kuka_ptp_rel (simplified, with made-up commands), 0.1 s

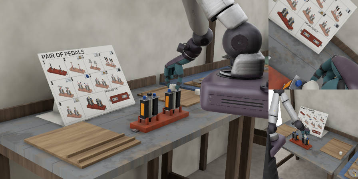R joints 0 38 -55 136 115 48 -128, 343 -218 937, 1 0 -100, 95 -30 1, 14, tips 15 27 124, 15 67 125, 7 45 63, -10 42 56, -22 42 51. Torso joints 736. Base. Camera -82 1117 1261, 40 -89 -24, -91 -41 1

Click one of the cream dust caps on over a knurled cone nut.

PTP_REL {A1 0.00, A2 -0.11, A3 -0.07, A4 0.06, A5 -0.11, A6 -0.02, A7 0.00}
GRIP(0.0)
SET_thumb({thumb_x -1.0, thumb_y -2.6, thumb_z 1.1})
SET_index({index_x -0.3, index_y 1.4, index_z 0.6})
